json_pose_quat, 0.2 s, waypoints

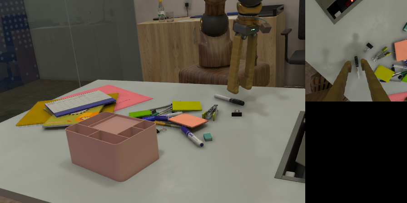R 497 511 73, -2 -17 -98, 99 -13 0, 42. Camera 1446 1223 425, -59 -75 -31, -76 64 -10
{"arm": {"position": [0.497, 0.511, 0.073], "rotation": [0.058, 0.750, 0.655, -0.067], "gripper": 0.042}}

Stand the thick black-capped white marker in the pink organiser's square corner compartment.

{"arm": {"position": [0.497, 0.509, 0.051], "rotation": [0.056, 0.748, 0.658, -0.066]}}
